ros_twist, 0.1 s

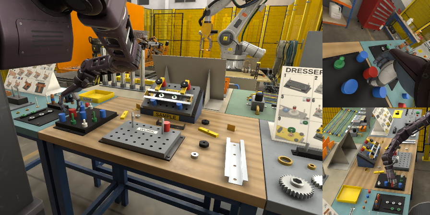R 355 238 58, -1 -1 -100, -49 87 0, 41, tips 13 13 104, 20 66 105, 5 66 105, -8 34 55, -18 33 50. Base. Camera -230 -433 366, 87 36 -34, 39 -92 2

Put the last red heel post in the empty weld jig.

twist: {linear: {x: 0.001, y: -0.001, z: -0.013}, angular: {x: 0.00, y: 0.00, z: 0.00}}
gripper: {position: 0.041}
thumb: {thumb_x: 0.000, thumb_y: 0.000, thumb_z: 0.000}
index: {index_x: 0.000, index_y: 0.000, index_z: 0.000}
middle: {middle_x: 0.000, middle_y: 0.000, middle_z: 0.000}
ring: {ring_x: 0.000, ring_y: 0.000, ring_z: 0.000}
little: {little_x: 0.000, little_y: 0.000, little_z: 0.000}
cmd_vel: {linear: {x: 0.000, y: 0.000}, angular: {z: 0.00}}
